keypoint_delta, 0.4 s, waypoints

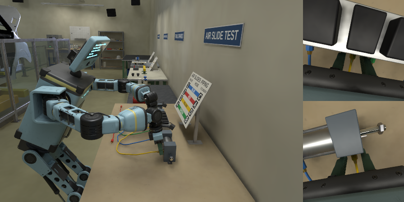R 65 576 974, 22 98 3, 6 1 -100, 34. L 46 577 1285, 20 98 2, 5 1 -100, 34. Base. Camera 634, 1 30 96, 100 -3 0

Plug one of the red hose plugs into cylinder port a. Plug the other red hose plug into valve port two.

R488465502501500499500500499 L484456511501499501499499501 B500500500
